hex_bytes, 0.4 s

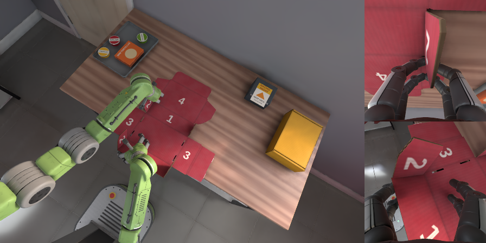R -169 919 170, -33 82 46, 75 -7 66, 103, tips 18 -61 146, 18 58 147, -18 58 146, -18 -58 146. L -72 924 432, 16 95 27, -87 0 50, 0, tips 18 6 146, 18 -3 145, -18 -4 146, -18 5 146. Base. Camera 947, 7 95 31, 100 -7 0

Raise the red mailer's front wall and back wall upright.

8869427999538E3ADA50280682080B800800800800800800800800800800800800800800800FFF800800800800800800800800800800800800800800800
